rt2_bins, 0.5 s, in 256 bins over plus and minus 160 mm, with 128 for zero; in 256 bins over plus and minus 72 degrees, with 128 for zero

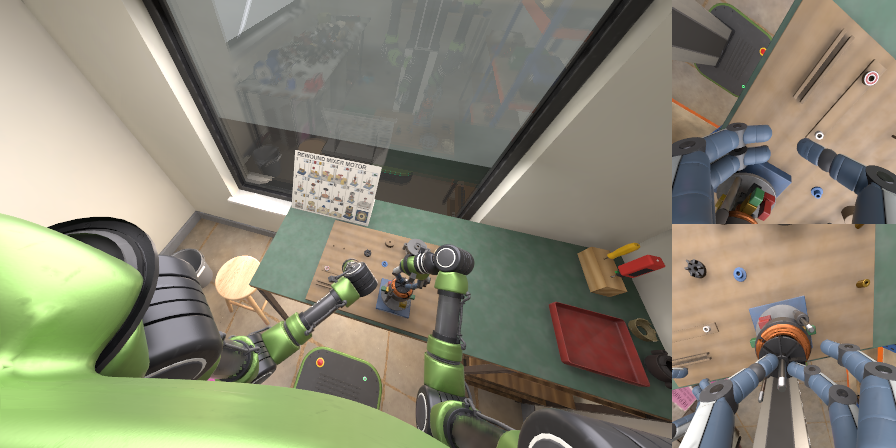R 440 -129 191, -1 -1 -100, -13 -99 1, 27, tips 0 -15 146, 12 48 147, -12 10 147. L 401 53 108, -3 -2 -100, 87 50 -3, 24, tips 0 21 129, 12 -20 130, -12 -20 130. Base. Camera 101 21 947, 54 17 -82, 29 -96 0

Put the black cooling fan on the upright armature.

0 128 128 124 128 128 128 231 128 128 128 128 128 128 128 128 128 128 128 128 128 128 128 206 128 128 128 128 128 128 128 128 128 128 128 128
